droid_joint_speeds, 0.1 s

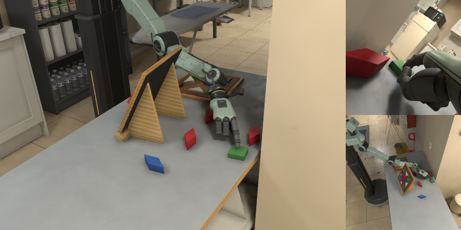R joints 20 50 36 -45 -42 57, 840 -376 1, 21 -29 -93, 54 -76 36, 0, tips 41 93 113, 37 135 144, 7 48 77, -14 45 71. Torso joints 574. Base. Camera 1323 -1398 755, -51 71 -49, 83 56 -5

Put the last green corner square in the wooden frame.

[0.00, -0.03, 0.08, 0.03, -0.03, -0.04, 1.00, 0.000, 0.000, 0.000, 0.000, 0.000, 0.000, 0.000, 0.000, 0.000, 0.000, 0.000, 0.000, 0.000, 0.000, 0.000, 0.00]
